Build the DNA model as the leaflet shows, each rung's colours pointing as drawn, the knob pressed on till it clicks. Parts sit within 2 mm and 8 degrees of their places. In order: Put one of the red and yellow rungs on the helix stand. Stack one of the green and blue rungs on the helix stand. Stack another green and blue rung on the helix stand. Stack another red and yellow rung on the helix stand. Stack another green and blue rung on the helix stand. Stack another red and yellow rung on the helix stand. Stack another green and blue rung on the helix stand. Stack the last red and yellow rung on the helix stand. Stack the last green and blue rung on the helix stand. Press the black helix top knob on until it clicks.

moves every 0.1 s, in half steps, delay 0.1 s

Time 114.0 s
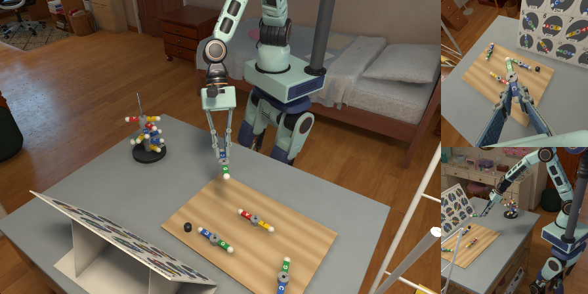C538 R493648431504584445400500493015e530532523

R443472547502538502500
R445472551500538500500
R445470553500538500500
R445470555502536500500
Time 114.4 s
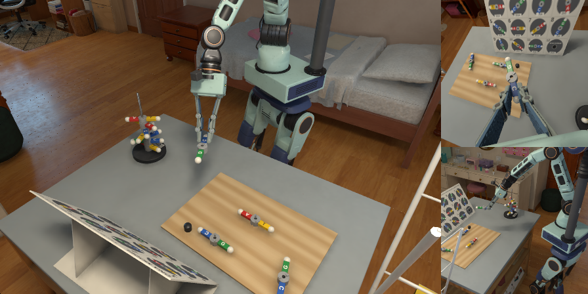C538 R479641443486584447403500526015e535526532

R443470561502538500500
R441468567500538500500
R439466573500538500500
R436466577502536500500
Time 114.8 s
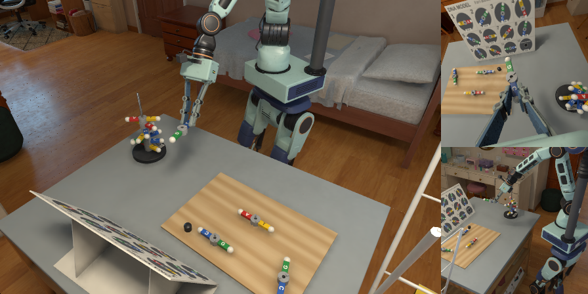C538 R466634457472584453415501552015e540524538

R436466577502532502500
R434470577502530502500
R434474577502526500500
R435480571502522500500
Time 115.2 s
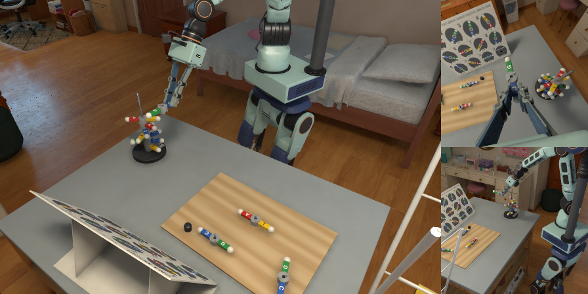C538 R453627472462584460428500569015e541522542

R439484565500518500500e494500496
R449492555500514500500e492502492
R455496543500512502500
R463502535502508502500
